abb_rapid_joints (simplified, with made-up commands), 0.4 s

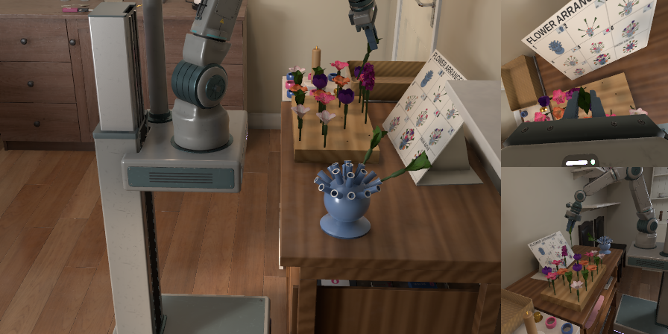R joints -48 19 -17 99 5 40 45, 535 317 334, 35 18 -92, -21 -94 -26, 20. Torso joints 529. Base. Camera 259 -1597 889, -4 89 -45, 100 4 0
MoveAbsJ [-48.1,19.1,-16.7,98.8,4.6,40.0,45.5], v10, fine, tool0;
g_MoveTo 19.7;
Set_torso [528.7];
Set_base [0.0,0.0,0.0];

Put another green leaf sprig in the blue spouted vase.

MoveAbsJ [-22.5,16.5,-8.1,101.2,31.3,49.3,10.4], v300, fine, tool0;
g_MoveTo 10.9;
Set_base [-0.1,0.0,0.0];
